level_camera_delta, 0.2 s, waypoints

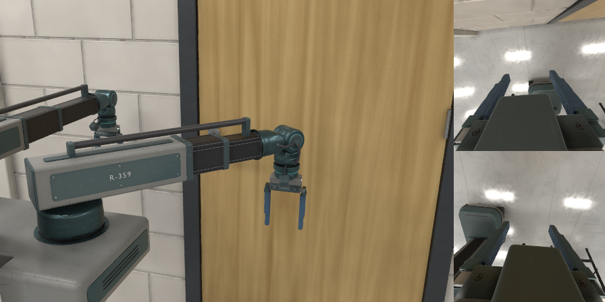R 158 576 1164, 0 100 0, 96 0 -28, 80. L -440 576 1684, 0 100 0, 96 0 -28, 80. Camera 1540, 0 30 95, 100 0 0

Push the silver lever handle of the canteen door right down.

R500527500500500500500 L501527500
